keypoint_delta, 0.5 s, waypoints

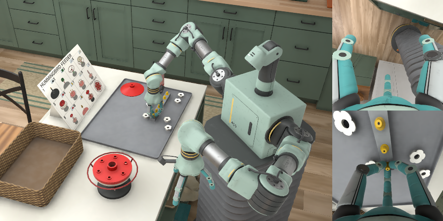R -51 1324 1616, 0 100 0, 51 0 -86, 8, tips 0 -12 146, 10 6 147, -12 6 147. L 86 1038 886, 0 100 0, -47 0 88, 142, tips 0 82 147, 71 -41 147, -71 -41 147. Base. Camera 1362, 1 63 78, 100 -1 0

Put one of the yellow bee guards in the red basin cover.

R498461495504500493495500507t500509496i489494494m512493493 L500500500500500500500500500 B500500500
